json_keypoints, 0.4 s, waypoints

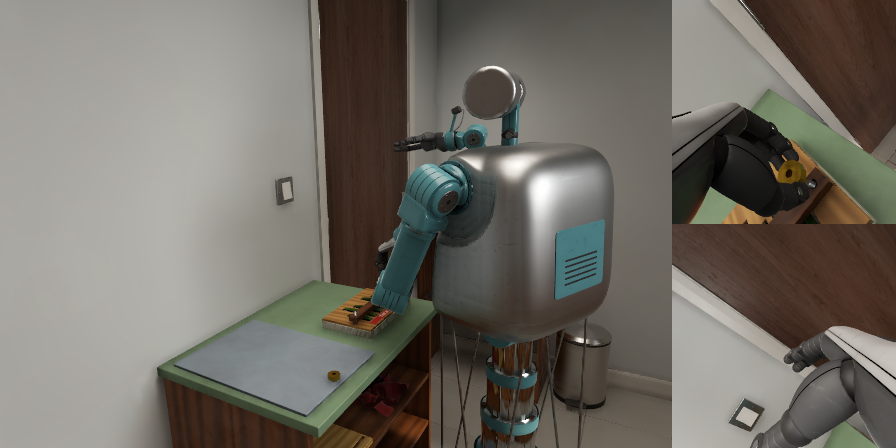R 463 -28 507, 37 93 -3, 90 -37 -23, 96, tips 15 -12 123, 21 106 124, 4 106 125. L 419 61 102, 1 0 -100, -97 -24 -1, 22, tips 16 -27 124, 24 -64 125, 7 -66 125. Base. Camera -719 957 615, 83 -51 -23, -53 -85 -4
{"right": {"points": [418.5, -139.2, 510.9, 411.2, -6.4, 520.1, 515.6, -49.6, 493.7], "thumb": [15.0, -12.0, 123.1], "index": [21.2, 105.6, 124.3], "middle": [4.0, 106.3, 125.3]}, "left": {"points": [417.9, 61.4, 222.0, 398.2, 55.9, 101.9, 439.1, 66.2, 102.1], "thumb": [16.4, -27.5, 124.2], "index": [24.0, -63.8, 125.3], "middle": [6.7, -65.6, 124.5]}, "base": [0.0, 0.0, 0.000]}

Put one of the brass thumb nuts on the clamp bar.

{"right": {"points": [418.5, -139.4, 510.9, 411.2, -6.6, 520.0, 515.6, -49.8, 493.7]}, "left": {"points": [417.5, 60.1, 208.8, 404.8, 56.4, 88.7, 431.4, 63.1, 88.9], "thumb": [17.9, -39.7, 121.1], "index": [22.8, -57.0, 123.4], "middle": [6.6, -61.0, 122.9]}, "base": [-0.2, -0.1, 0.000]}
